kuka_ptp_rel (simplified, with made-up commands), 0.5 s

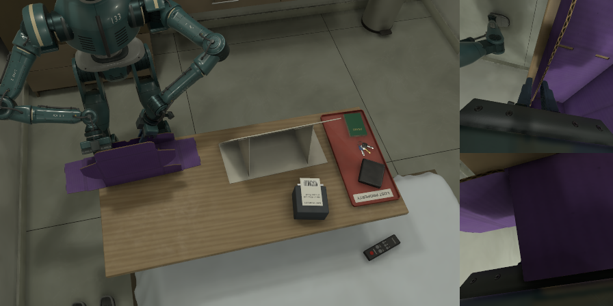R joints 58 40 -94 114 -3 -76 95, 510 -137 850, 85 -3 -53, 4 100 0, 2. L joints 93 33 -116 105 96 -42 -26, 420 39 862, 0 -42 -91, 100 -4 2, 18. Torso joints 394. Base. Camera 1357 48 2283, -47 19 -86, 31 95 4

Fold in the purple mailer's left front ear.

R: PTP_REL {A1 0.35, A2 -0.08, A3 -0.54, A4 -0.08, A5 0.01, A6 -0.03, A7 0.42}
R: GRIP(0.0)
L: PTP_REL {A1 4.19, A2 11.85, A3 0.12, A4 4.38, A5 11.64, A6 -2.59, A7 7.70}
L: GRIP(6.8)
SET_torso({t1 0.8})
